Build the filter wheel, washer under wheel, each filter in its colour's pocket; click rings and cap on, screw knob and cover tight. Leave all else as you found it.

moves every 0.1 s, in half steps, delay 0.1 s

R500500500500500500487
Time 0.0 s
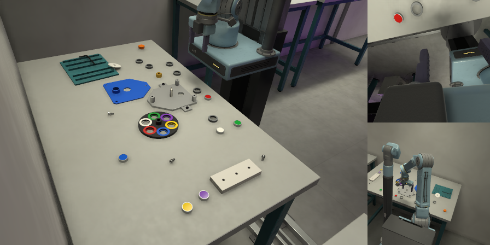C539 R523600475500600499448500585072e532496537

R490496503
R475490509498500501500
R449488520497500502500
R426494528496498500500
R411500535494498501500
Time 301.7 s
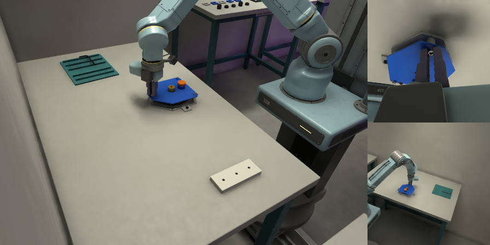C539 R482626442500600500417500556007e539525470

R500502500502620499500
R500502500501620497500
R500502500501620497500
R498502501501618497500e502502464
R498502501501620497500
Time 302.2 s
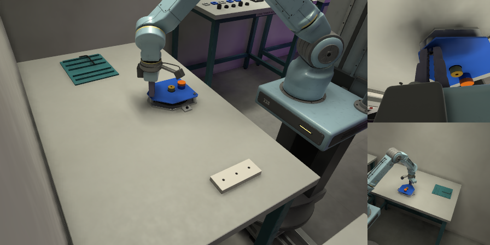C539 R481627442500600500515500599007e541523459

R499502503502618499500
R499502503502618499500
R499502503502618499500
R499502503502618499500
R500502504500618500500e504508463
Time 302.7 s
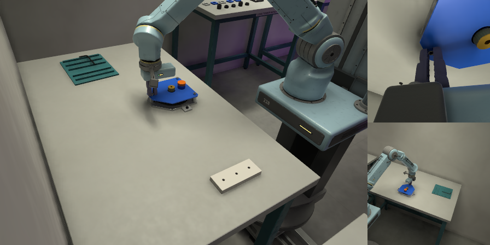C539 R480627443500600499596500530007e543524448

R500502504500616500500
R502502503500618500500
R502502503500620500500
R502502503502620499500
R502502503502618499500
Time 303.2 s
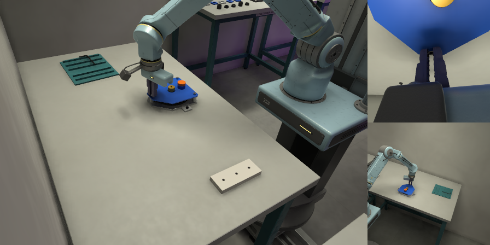C539 R480627444499600499569500428007e545526436

R504502502500614500500
R504502502501602502500e508518461
R501502502501584502500
R501502502500548500500
hold
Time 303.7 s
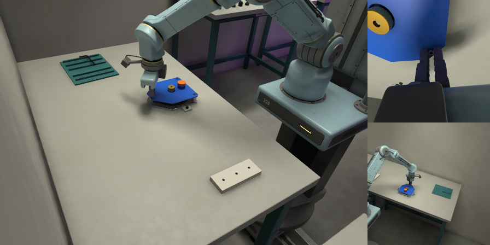C539 R481627444499600500486500401008e547531425

hold
R501502502500500500510
R501502502500500500509
hold
hold
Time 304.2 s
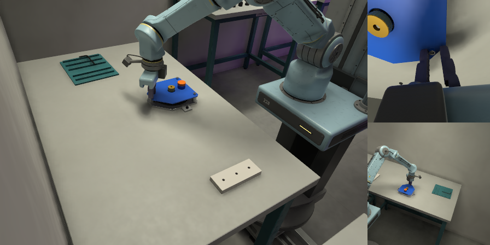C539 R481627444499600500483499401017e547532424

hold
R499498503
R501496506
R501492506
R500488504
R487484514503488498500
R472482532508470493492
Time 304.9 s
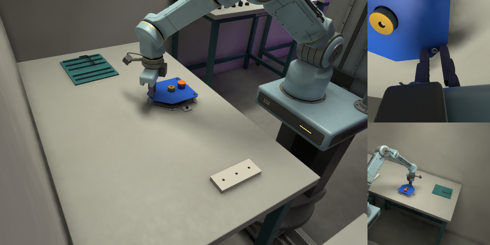C539 R481625445499600500483499401017e547531425

R451484556513450490500
R436486574517432490500
R428492583520426491500
R422496586522422494500
R422498581522422499500
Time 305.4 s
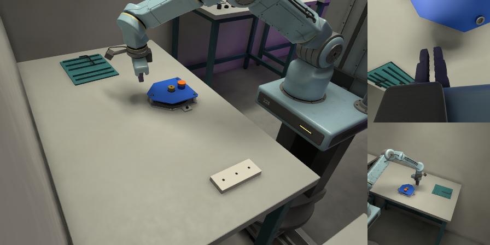C539 R468621461503599514533512406008e538537435

R422498581523424500500
R421500582523424503500
R418502582521422509500
R419502579519422512500
R417504576518422515500
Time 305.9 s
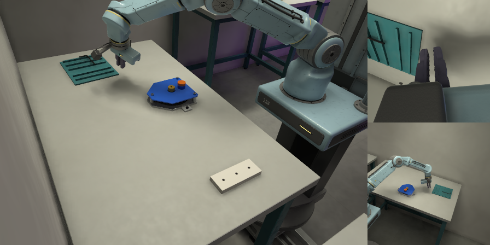C539 R446621484484594531585529456008e528546449

R414508575517422518500
R415510572514424520500
R419514565509428520500
R425514559506432519500
R442516543504448516500
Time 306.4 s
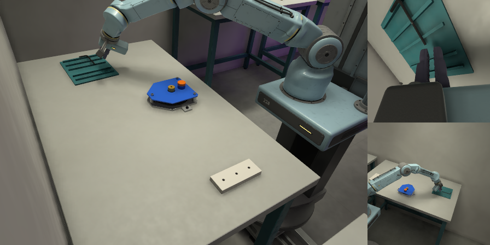C539 R423623503451584521586544526008e523553475

R461518525502468511500
R481514506500484507500
hold
hold
hold
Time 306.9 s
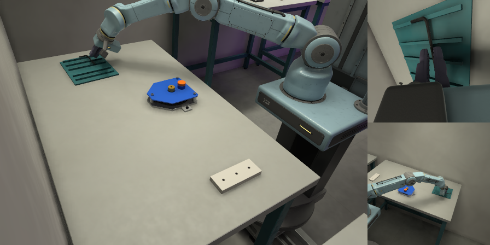C539 R414626510439579508572550549008e522564490

hold
hold
R495510496
R489520493
R489522493501500502500
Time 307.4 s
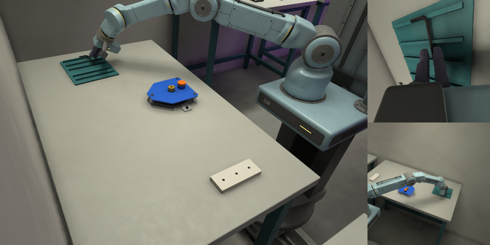C539 R414628509440579507572550549008e522565489

R492516493
R496508498
hold
hold
R500500500500500500492
hold
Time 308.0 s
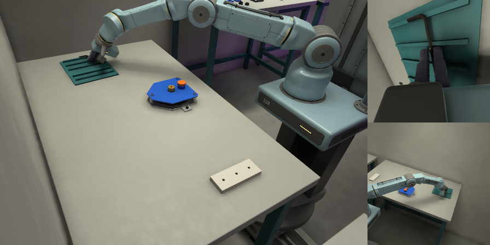C539 R412631508439579508571550549008e520570488

hold
hold
hold
hold
hold
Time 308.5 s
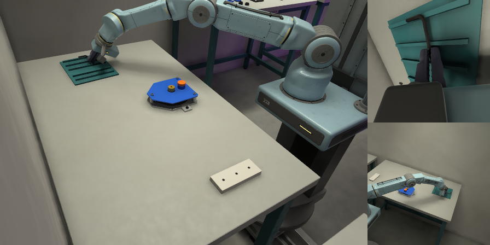C539 R412631508439579508571550549004e520570488

hold
R508486493501500495500
R519470480505500488500
R540462457510500478500
R559466438513498467500
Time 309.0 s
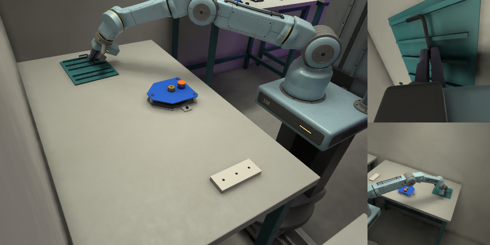C539 R414628506442581509573547550004e521566486

R572470429518498462500
R576478427518498460500
R576484424520498459500e513462426
R576484424523498459500
R577486426523498459500
